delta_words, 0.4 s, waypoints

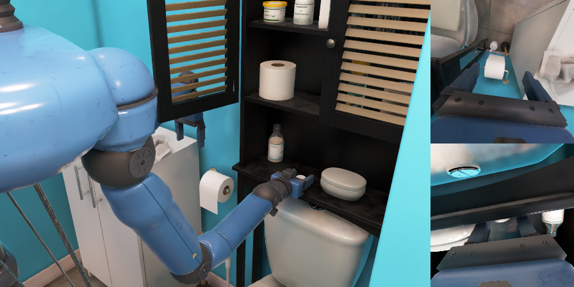R 269 660 1073, 61 19 77, -78 0 62, 54. L -101 623 1278, 0 100 0, -77 0 64, 94. Camera 1576, -1 45 89, 100 2 0

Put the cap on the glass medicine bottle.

R right 0 close 40 L right 0
